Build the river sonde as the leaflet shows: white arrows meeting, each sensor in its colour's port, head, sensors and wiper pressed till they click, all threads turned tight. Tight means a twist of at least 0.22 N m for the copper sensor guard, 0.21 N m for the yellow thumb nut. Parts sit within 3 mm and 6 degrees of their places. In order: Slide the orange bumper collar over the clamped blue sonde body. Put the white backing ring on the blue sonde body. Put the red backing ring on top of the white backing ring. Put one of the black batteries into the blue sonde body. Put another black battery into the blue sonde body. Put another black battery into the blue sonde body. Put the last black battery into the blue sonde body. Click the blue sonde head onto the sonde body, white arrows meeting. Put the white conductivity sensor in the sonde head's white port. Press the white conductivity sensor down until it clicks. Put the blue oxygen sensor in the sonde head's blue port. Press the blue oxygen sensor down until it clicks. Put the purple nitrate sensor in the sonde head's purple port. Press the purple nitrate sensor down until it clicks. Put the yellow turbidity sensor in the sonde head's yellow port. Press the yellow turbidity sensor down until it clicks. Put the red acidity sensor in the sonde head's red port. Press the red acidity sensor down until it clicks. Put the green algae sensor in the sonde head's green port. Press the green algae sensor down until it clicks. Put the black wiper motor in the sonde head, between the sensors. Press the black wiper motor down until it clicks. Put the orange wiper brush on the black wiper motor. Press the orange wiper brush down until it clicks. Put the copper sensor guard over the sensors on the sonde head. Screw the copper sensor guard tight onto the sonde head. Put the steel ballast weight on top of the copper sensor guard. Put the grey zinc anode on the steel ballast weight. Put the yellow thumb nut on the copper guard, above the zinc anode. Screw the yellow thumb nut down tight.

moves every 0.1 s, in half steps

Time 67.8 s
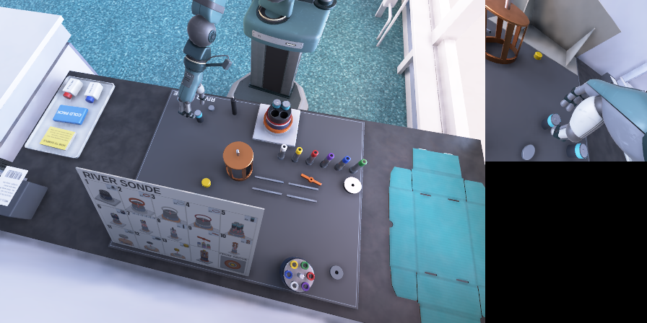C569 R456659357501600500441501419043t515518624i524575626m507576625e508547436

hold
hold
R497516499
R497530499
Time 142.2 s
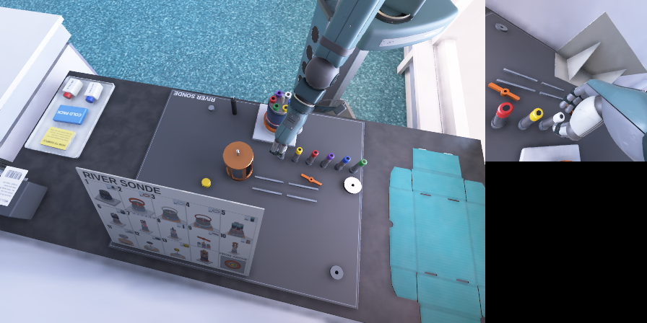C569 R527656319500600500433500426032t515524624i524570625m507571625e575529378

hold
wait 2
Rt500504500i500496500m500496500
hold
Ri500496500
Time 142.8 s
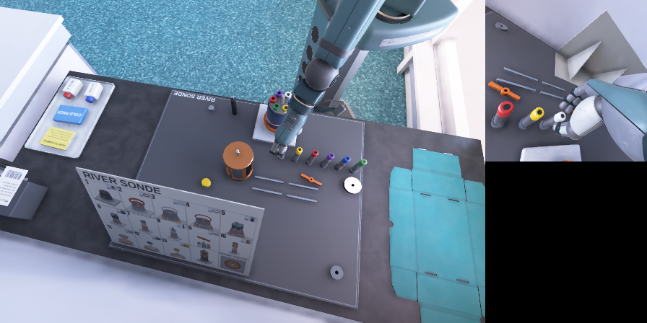C569 R527656319500600500433500426026t515526624i524568625m507568625e575529377

Rt500503500i500496500m500496500
Rt500503500i500496500m500496500
Rt500503500i500496500
Rt500503500i500496500m500496500
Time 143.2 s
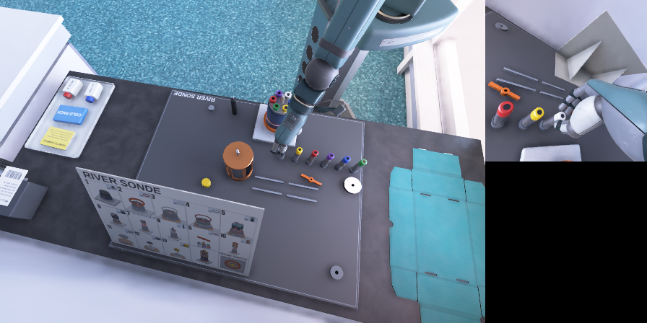C569 R527656319500600500433500426019t515530624i524563625m507564625e575529378

Rt500503500i500496500m500496500
Rt500503500i500495500m500496500
Rt500503500i500495500m500496500
Rt500499500i500501500m500496500
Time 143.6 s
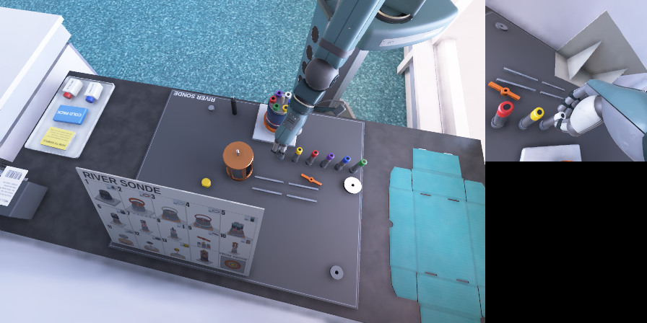C569 R527656319500600500433500426013t515531624i524559626m507560625e575529378

Rt500501500i500499500m499500500
Rt500508498i499496499m499498499
Rt501514496i499493498m499496498
Rt501511497i499494498m500496498
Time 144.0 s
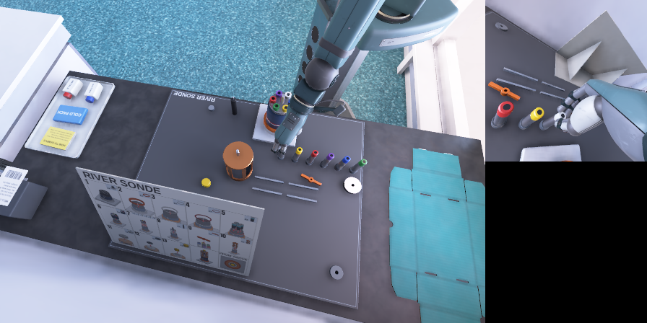C569 R527656319500600500433500426011t515533624i524558626m506559625e575529378

Rt501511497i499494498
R500490500m500496498
R501470502
R501450506500500500500
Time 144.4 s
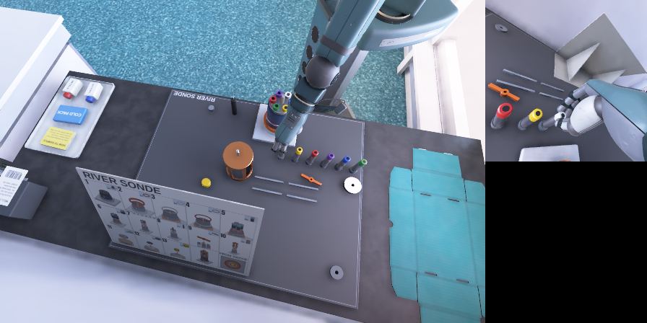C569 R527653319500600500433500426010t515533624i524558626m506559625e576527379

R501432515
R502420526500504500500
R503412537500506500500
R503408543502506499500t502512496i498493497m500495498
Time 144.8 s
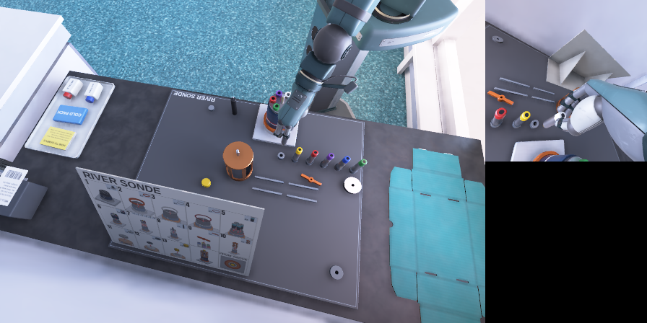C569 R527637324500600499431499428010t515533624i524558626m506559625e585518390

R504406545502506499500t502514495i498492497m500494497
R504410549502508499500t502516495m500493497
R503414556500508500500t502515495
R504426567500510500500
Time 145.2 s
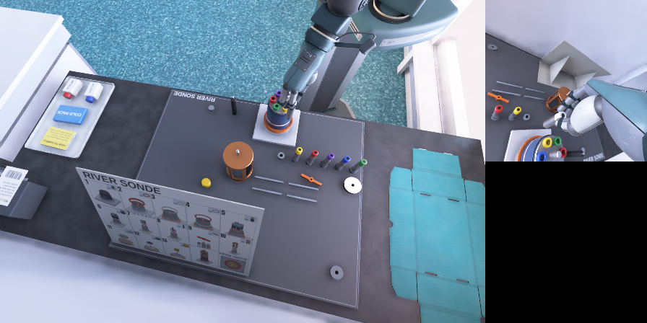C569 R529617335500600499427499432010t515534624i524558625m507558625e598511406

R506446580502514499500
R504476581502514499500
R503508570502512499500
R501528551502510499500
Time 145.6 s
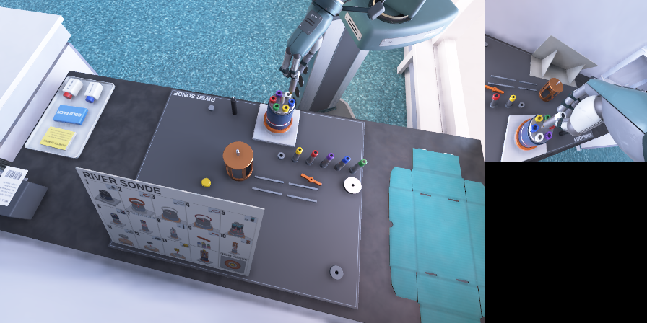C569 R530611351500600499421499439010t515534624i524558625m507558625e609509416

R499534530t502512496m499495497
R497526513t501511497i499493498m499495498
R498512505t501510497i499494498m500496498
R499504503
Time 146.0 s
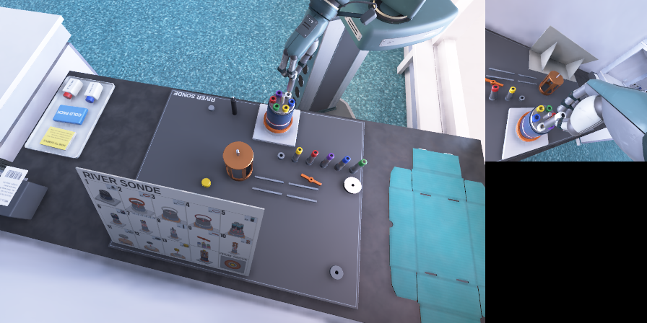C569 R530616355500600500419500441010t515533624i524558626m506558624e607509415

R499500503500502500500
hold
R500500500500500500500
R499504498
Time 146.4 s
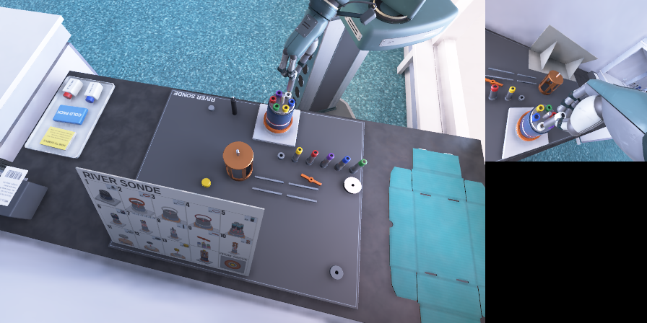C569 R530616355500600500419500442010t515533624i524558625m507559625e607509415

R501514497
R501518497
R500516500
R500514500
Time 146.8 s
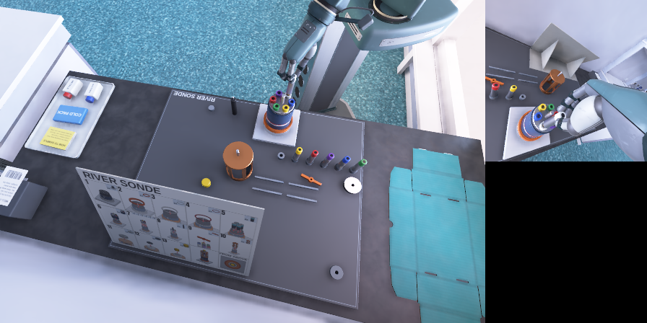C569 R530620355500600500419500441010t515533624i524558625m507559625e605509414

R500512500
R500508500
hold
hold
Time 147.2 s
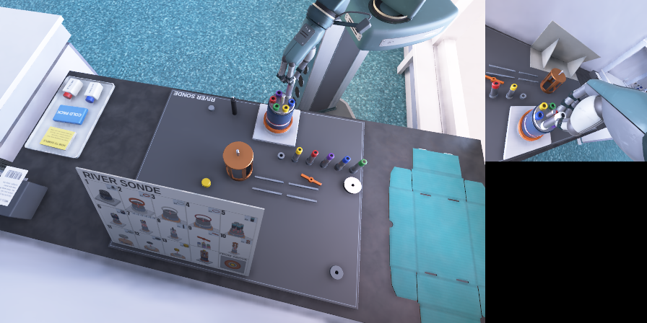C569 R530621355500600500419500441010t515533624i524558625m507559625e604509413

hold
R500498500t501505499i499497499m500498499
Rt500499500i500499500m500499500
R500496500t500498500i500502500m500502500
R500494500t500496500i500504500m500504500
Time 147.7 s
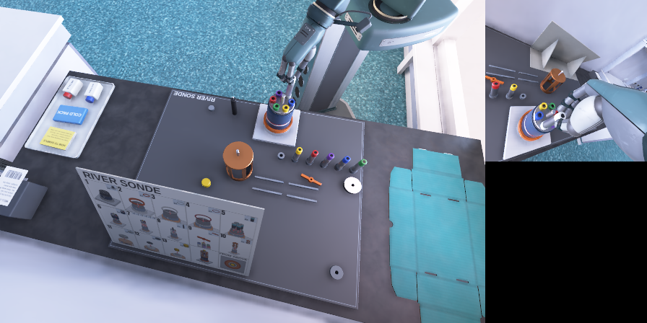C569 R530621355500600500419500441014t515531624i524559626m507560625e604509413

R500486500t500495500i500508500m500507500
R500478500i500507500
R500484500t500498500
Ri500501500
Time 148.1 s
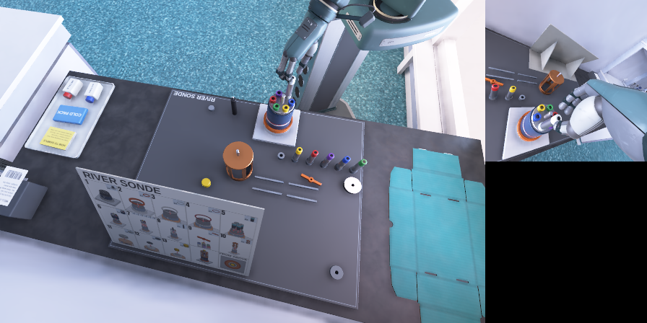C569 R530618355500600500419500441025t515527624i524567626m507566625e606509415

hold
hold
R502500504t500505500i500494500m500496500
R501500506
Rt500505500i500494499m500496500
